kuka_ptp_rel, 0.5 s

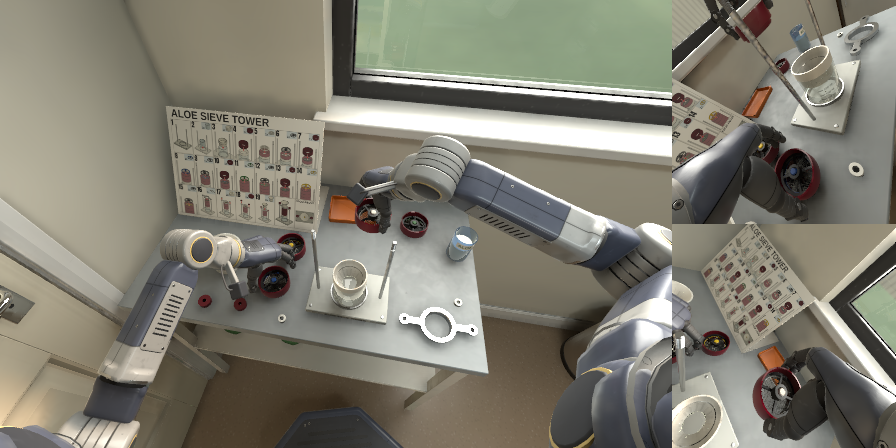R joints 46 71 -83 108 48 -75 44, 504 -122 210, 0 0 -100, 96 27 1, 69, tips 15 4 124, 23 89 125, 6 88 125, -10 42 56, -22 41 51. L joints 54 26 -70 95 47 -72 -36, 463 113 54, 0 -1 -100, -58 82 -1, 92, tips 15 6 124, 24 -100 125, 6 -100 125, -10 -41 66, -22 -39 59. Torso joints 608. Base. Head -5 52. Camera 109 -7 683, 62 -6 -79, -9 -100 0

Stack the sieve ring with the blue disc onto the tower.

R: PTP_REL {A1 -10.82, A2 -5.86, A3 -7.17, A4 7.98, A5 -16.69, A6 -17.07, A7 30.28}
R: GRIP(55.0)
L: PTP_REL {A1 -0.02, A2 0.02, A3 0.00, A4 0.03, A5 -0.01, A6 -0.02, A7 0.05}
L: GRIP(91.4)
